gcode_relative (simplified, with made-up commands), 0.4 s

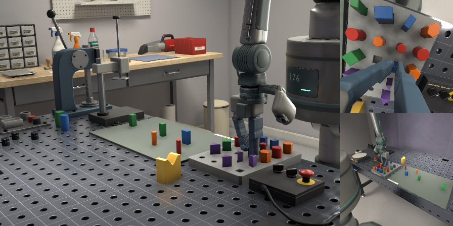R 481 177 43, 0 3 -100, -22 98 3, 8. Base. Camera 1148 1090 425, -41 -88 -24, -90 43 -4

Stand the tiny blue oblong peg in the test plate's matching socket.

G91 G1 X-0.2 Y-0.1 Z-0.6 A0.0 B0.0 C0.0 S23.4
